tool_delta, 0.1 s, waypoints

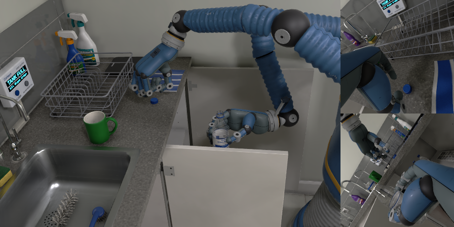R 108 889 1124, -66 1 -75, -75 -1 66, 56, tips 27 32 198, 37 114 199, 7 114 199, -22 115 193. L -144 758 1259, 0 100 0, 91 1 41, 25, tips 30 -40 176, 30 -110 178, 11 -70 119, -18 -64 107. Camera 1719, -6 56 82, 99 10 0

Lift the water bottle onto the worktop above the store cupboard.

R500500500500500501486t501516498i500491498m500495499r500498500 L515501536500500499501t500500500i500500500m501500500r500500499
